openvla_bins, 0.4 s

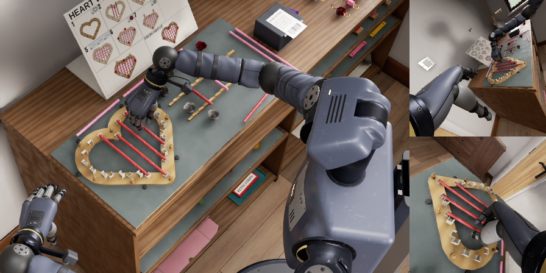R -178 -37 1915, -5 55 83, -67 60 -44, 5, tips 15 32 124, 16 62 125, 6 44 72, -10 40 66, -22 39 59. L -345 186 1508, 3 18 98, -10 98 -18, 96, tips 15 12 123, 21 -106 124, 4 -106 125, -13 -107 122, -28 -104 102. Camera 1621, 5 -56 -83

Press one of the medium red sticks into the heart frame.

128 128 128 128 128 128 1 128 130 128 128 125 128 128 128 129 128 128 128 128 128 128 128 128 128 128 128 128 255 128 128 128 128 128 128 128 128 128 128 128 128 128 128 128
